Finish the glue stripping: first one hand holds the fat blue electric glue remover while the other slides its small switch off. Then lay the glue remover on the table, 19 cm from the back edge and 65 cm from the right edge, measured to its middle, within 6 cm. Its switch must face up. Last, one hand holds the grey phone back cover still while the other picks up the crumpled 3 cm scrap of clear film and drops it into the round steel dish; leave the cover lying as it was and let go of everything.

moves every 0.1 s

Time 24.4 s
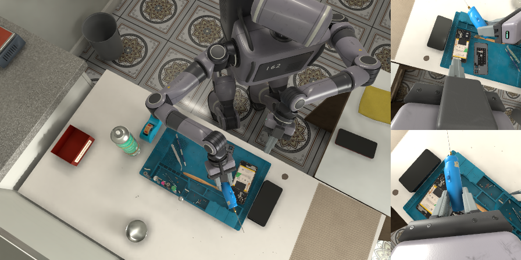C573 R524767275517582446405499468033e464750350 L560749307474576441408500540000e640716368

R466509459500535499500
R466509459500536499500
R466508459499536499500
R467509460499535500500
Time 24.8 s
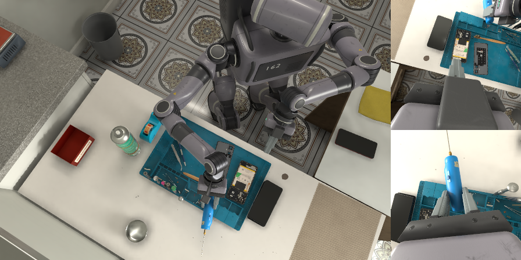C573 R509771258489583445402501520033e472751343 L560749307474576441408500540000e640716368

R467510462500534500500
R468511465500532500500
R471513469499529500500
R477516478499521500500
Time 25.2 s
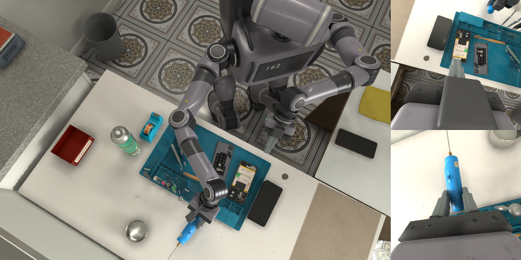C573 R496776243466583455421501561033e486750334 L560749307474576441408500540000e640716368

R484517486499513500500
R491513493500506500500
R496509497
R499505500
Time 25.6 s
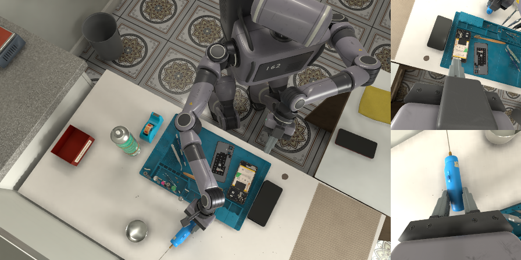C573 R493782241463583458426501567033e491751331 L560749307474576441408500540000e640716368

R500502500
hold
hold
hold
R500501500
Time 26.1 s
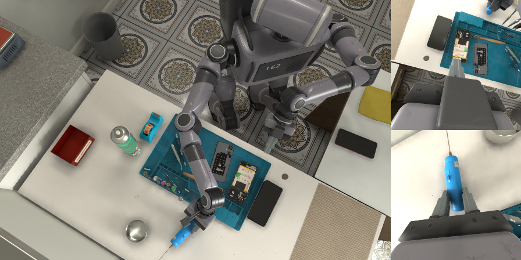C573 R493782241463583458426501567033e491751332 L560749307474576441408500540000e640716368

R500502500
R500503500
R500503500
R500503500
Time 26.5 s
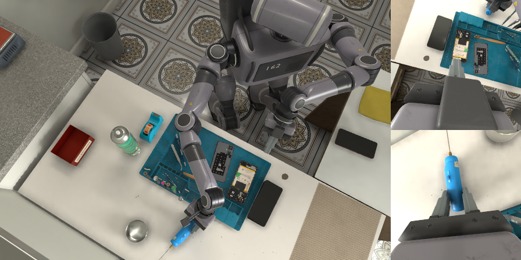C573 R493783241463583458426501567033e491751332 L560749307474576441408500540000e640716368

R500500500
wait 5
R500499500500500500517
hold
hold
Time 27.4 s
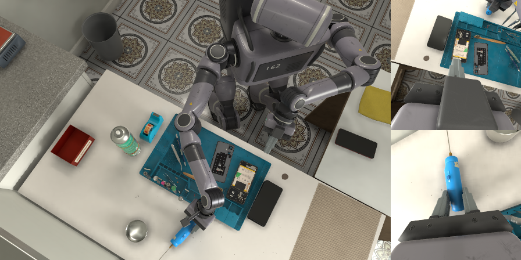C573 R493783241463583458426501567033e491751332 L560749307474576441408500540000e640716368

R500500500
hold
hold
hold
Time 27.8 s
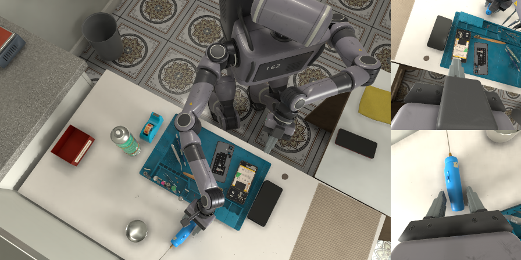C573 R493783241463583458426501567050e491751332 L560749307474576441408500540000e640716368

hold
hold
hold
hold
R501495501 L497502501501501502500
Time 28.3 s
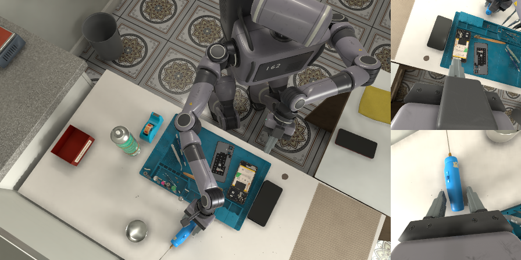C573 R493783241463583458426501567050e491751332 L560749307474576441408500540000e640716368

R503489502 L493505502502501504500
R506483504500497501500 L488509504503502507500
R510482507502493501500 L483512506503503509500
R514484511505486502500 L480515507504504511500
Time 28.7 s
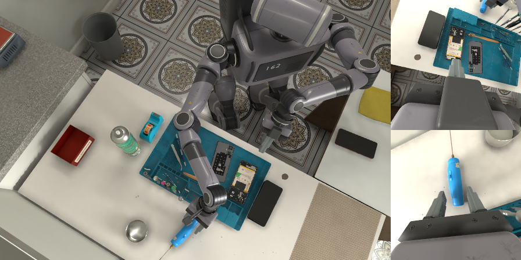C573 R495777242464583457423500563050e490749332 L555752308466576444410490542000e641720366

R518488514508479502484 L478516509505505512500
R519494519510473503500 L477516509506505513500
R520497524511469503500 L477516508505504513500
R519499529511467503500 L477516509505504513500
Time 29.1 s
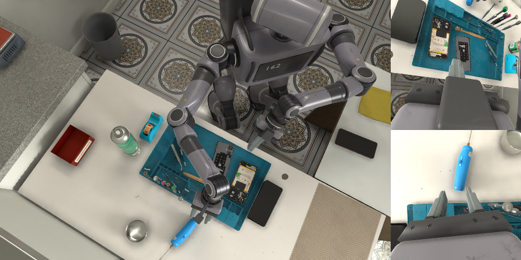C573 R503773250477587457405489530034e484748335 L546759312448572453416470546000e641728363

R517499532512467503500 L477516509505505513500
R516499533512468503500 L477515508505505513500
R516499534512468503500 L478515508505504512500
R516499535512468503500 L481515507505504511500
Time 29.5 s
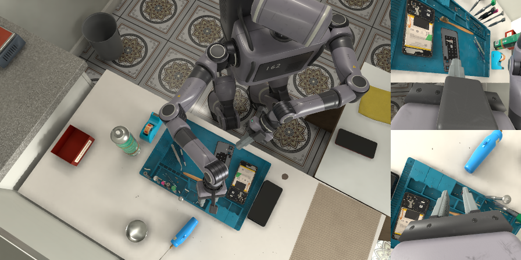C573 R510773265491593465403484480034e476749339 L536766315433564462427452548000e640738361

R515499535512468503500 L484515505504503509500
R515499535512467503500 L489514503502502506500
R515499535512467503500 L492513502501501503500
R515498535513468503500e497494502 L495513500e497505500
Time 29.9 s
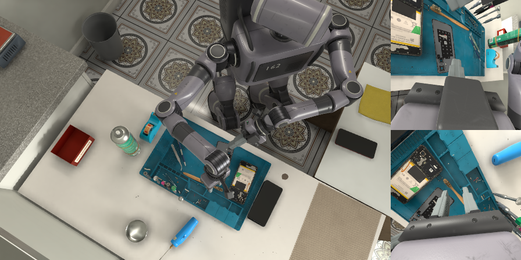C573 R516772280500598479425486435034e473748342 L531772317426558467434443549000e639745360

R514498535513468503500e497488503 L497513499e496507500
R512502532511471502500e496486504 L498513499
R510507527509475502500e496489504 L498514499
R507512519507483501500e498495502 L497512498
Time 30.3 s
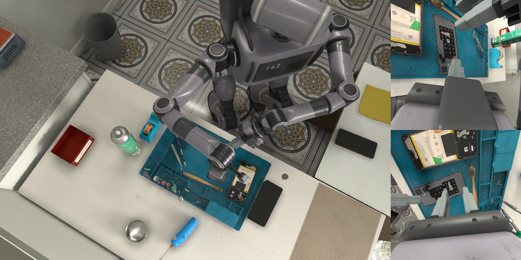C573 R521773293501600495460496409034e472743343 L529777316426558467434443549000e638748360

R504516511504490501500 L497511498
R502516505502495500500 L498508499
R501512502 L499504500
R500507500
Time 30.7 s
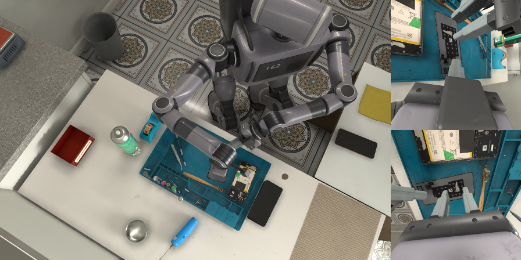C573 R522779296501600499469500405034e471745344 L529781316426558467434443549000e637750360

L500501500
hold
hold
hold
L502501497
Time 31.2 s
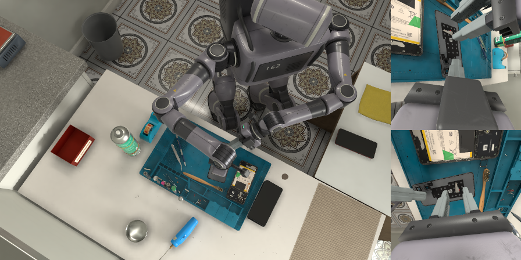C573 R522780296501600499469500405034e471745344 L529781316426558467434443549000e637750360

L504503495
L503505496
L501505498
L500505499
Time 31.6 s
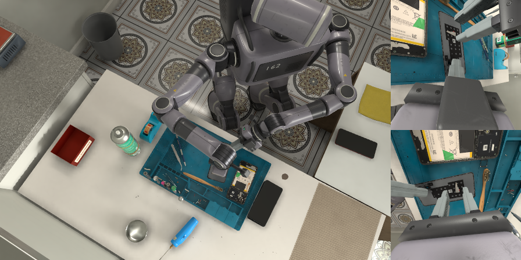C573 R522780296501600499469500405034e471745344 L530782315426558467434443549000e637751360

L500505499
hold
L500503499
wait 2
R500501500500501500497
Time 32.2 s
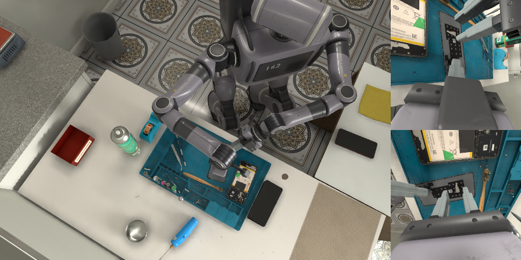C573 R522780296501600499469500405034e471745344 L530782315425558467434443549000e637752360

R501503499500503501500
R501505497501504501500 L500502499
R501505497501504500497
R501505498500504500497
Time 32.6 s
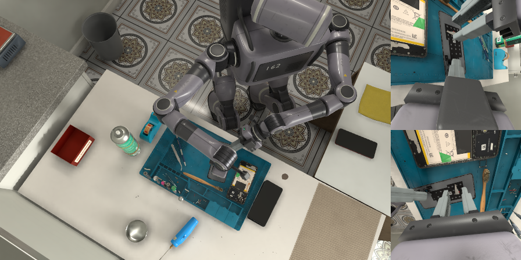C573 R523781295500600500463500407028e471745343 L530782315425558467434443549000e637752360

R501505498500504500500
R501505497500504500500
R501504497500504500500
R501504498500503501500
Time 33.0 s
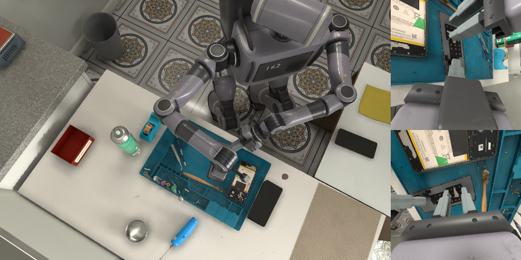C573 R523783294500600500458500409028e472746343 L530782315425558467434443549000e637752360

R501504499
R500504500500501500500
R500503500
R500503500
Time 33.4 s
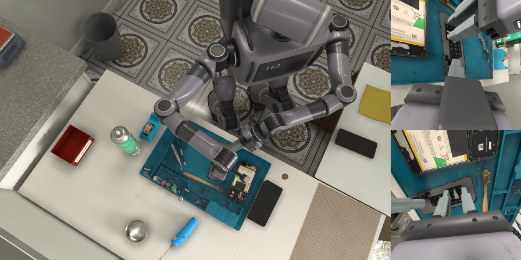C573 R524785294499600500457500410028e472746343 L530782315425558467434443549000e637752360

R500504500
R500504500
R500504499
R500504499
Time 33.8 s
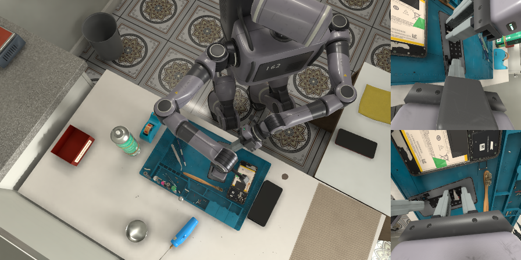C573 R524786294499600500457500410028e472747343 L530782315425558467434443549000e637752360

R499504500
R500500500
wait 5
R499502500
R499502500500500500497
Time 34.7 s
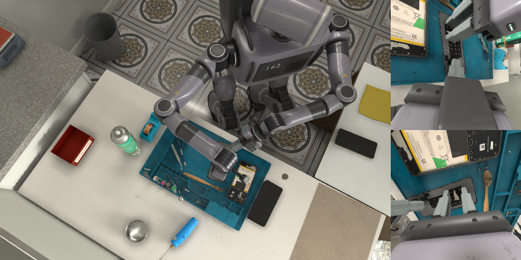C573 R524786294500600500457500410028e472747343 L530782315425558467434443549000e637752360

hold
hold
hold
R499502499500500500497
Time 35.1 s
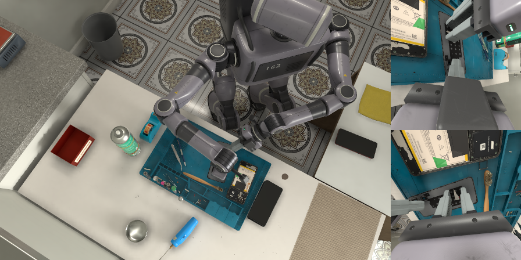C573 R524786295500600500457500410023e472747343 L530782315425558467434443549000e637752360

hold
R499502499500500500497
hold
R499502499500500500497
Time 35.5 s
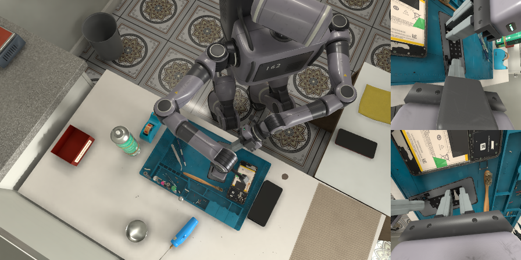C573 R524786295500600500457500410018e472747343 L530782314425558467434443549000e637752360

hold
R500502499500500500497
hold
R500502499500500500497
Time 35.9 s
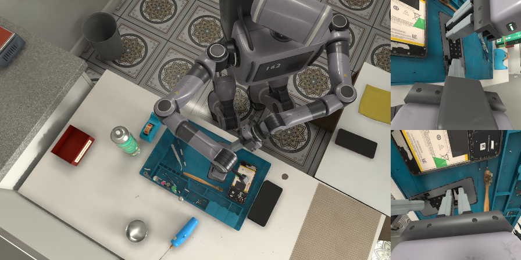C573 R524786294500600501457501410013e472747343 L530782314425558467434443549000e637752360

hold
R500502499499500500497
hold
R500502499500500500497
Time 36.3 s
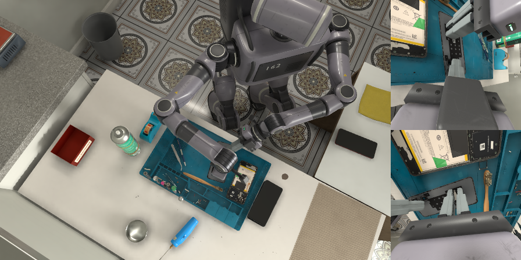C573 R524786294500600500457500410010e472747343 L530782314425558467434443549000e637752360

hold
hold
hold
R499498499
R499492499
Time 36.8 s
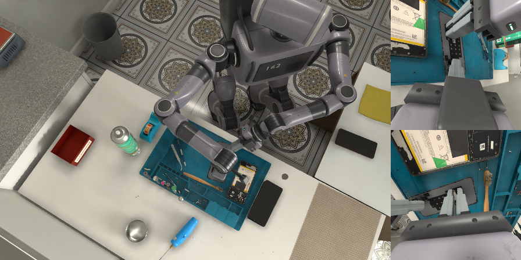C573 R523786294500600501457500410010e472747343 L530782314425558467434443549000e637752360

R496484494498502499500
R493478488496505499500
R485475477493510499500
R479474467491514498500
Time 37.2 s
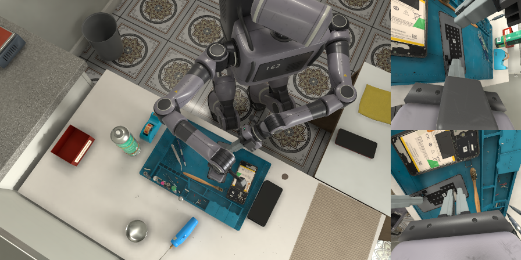C573 R520777289501600495450496414010e472744343 L530782314425558467434443549000e637752360

R474476460489518497500
R471476456488520497500
R470476455487521497500
R469477455487521497500
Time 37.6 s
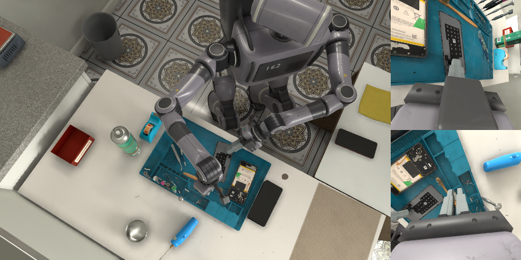C573 R508767271502598478427486433010e474741342 L530782314425558467434443549000e637752360

R466480457487522497500
R462485460486523497500
R456492465485524497500
R451499469485525497500
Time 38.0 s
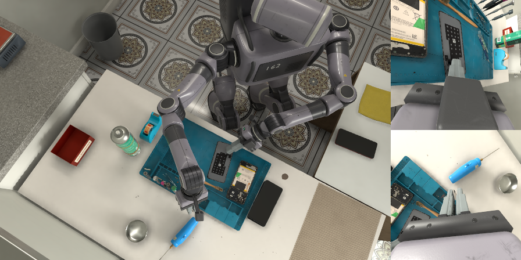C573 R492760254496591460409480464010e476739340 L530782314425558467434443549000e637752360

R447504473484525497500
R445506475484525497500
R445507477484525497500
R447509479485524497500
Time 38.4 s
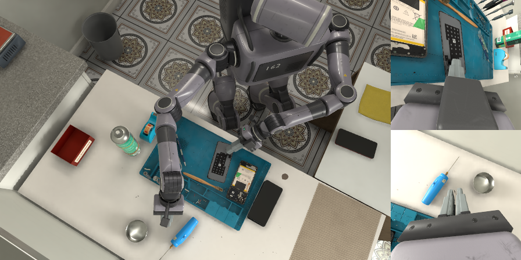C573 R470762243483581444402482503010e473741342 L530782314425558467434443549000e637752360

R449513483487522497500
R453517488489518498500
R460519492492513499500
R466519496494510499500
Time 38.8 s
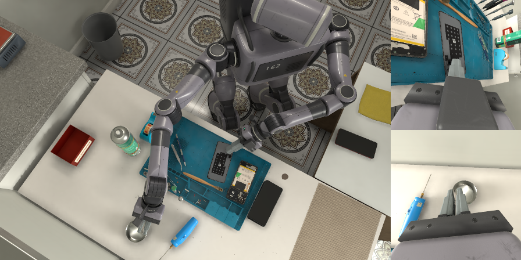C573 R450768238470573438406488532010e473745342 L530782314425558467434443549000e637752360

R476515498496507499500
R483510500497504500500
R492505500498502500500
hold
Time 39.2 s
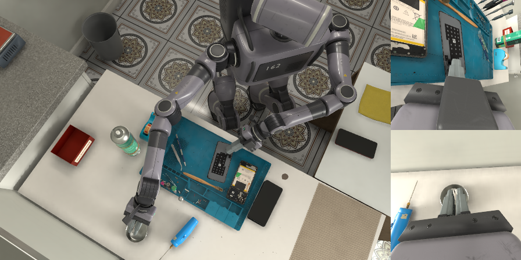C573 R443773237466570437408491539010e473747342 L530782314425558467434443549000e637752360

R501501499
hold
hold
hold
R501502499
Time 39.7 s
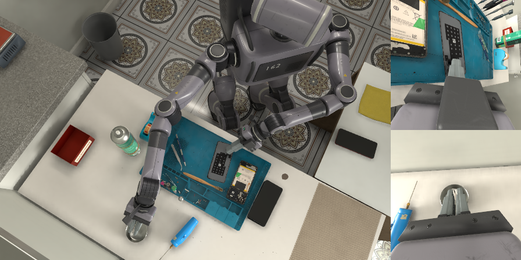C573 R443773237466570437408491539010e473747342 L530782314425558467434443549000e637752360

R502505498
R503510498501499500500
R504512498
R504511498
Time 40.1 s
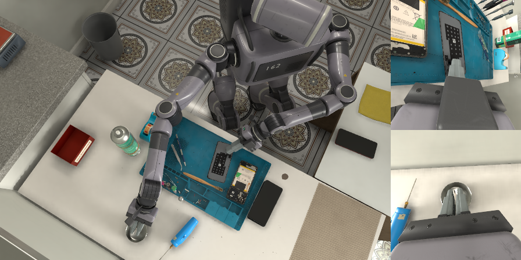C573 R444777236467571437408491538010e474748342 L530782314425558467434443549000e637752360

R503507499500500500511
R501504499
hold
hold
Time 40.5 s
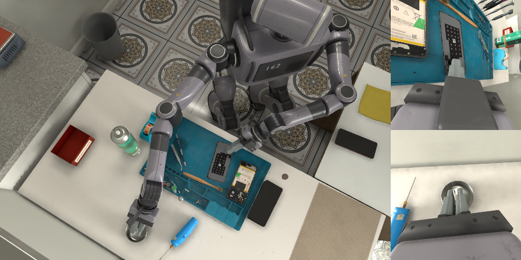C573 R445778236467571437408491538019e474749341 L530782314425558467434443549000e637752360

R500500500
hold
hold
hold
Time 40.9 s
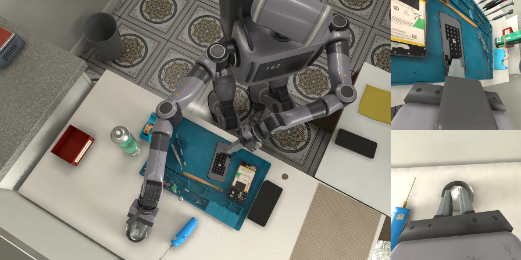C573 R445778236467571437408491538021e474749341 L530782314425558467434443549000e637752360

R500499500 L500502500
R500495501 L500498500
R501489502 L501494500500500499540
R501480503 L503485501500500499540
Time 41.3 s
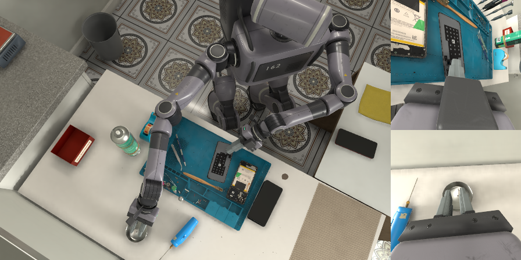C573 R445775236467571437408491538021e473748342 L530781314426559467434443549000e637751360

R503472505499499499529 L506478503500500500540
R505465508 L512474506500500500540
R506461512 L518472508500500500520
R508459515 L522471509
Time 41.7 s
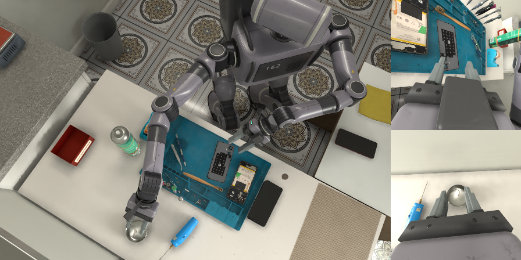C573 R447760241468570436408492537050e471743344 L536769317426558467433443549051e643745360

R508461515 L522473510
R507470512e496487505 L517479508
R505480508 L511486505
R502491504 L505494502
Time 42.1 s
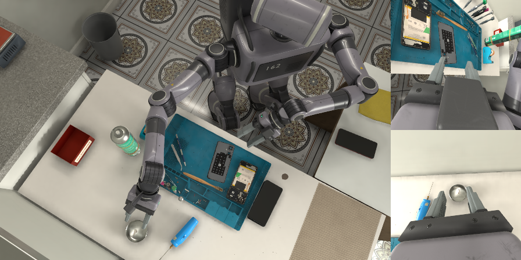C573 R450748245468570436408492538050e468739347 L542761320426559467433443549051e650740361

hold
L500500500
hold
hold
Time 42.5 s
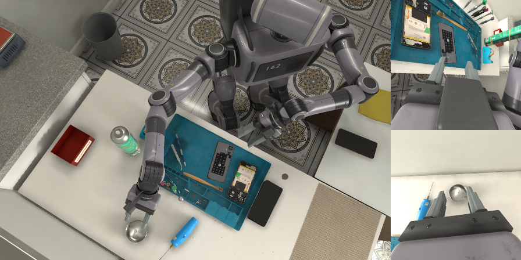C573 R450748246468570437408492538050e468738347 L543761320426559467433443549051e651740362

hold
hold
hold
hold
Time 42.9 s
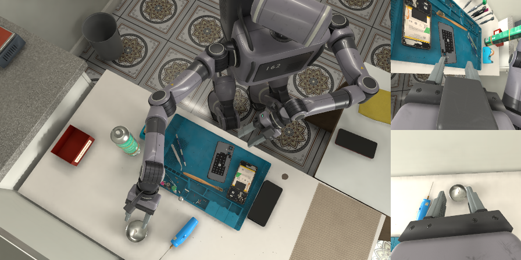C573 R450748245468570437408492538050e468738347 L543761320426559467433443549051e651740362

done
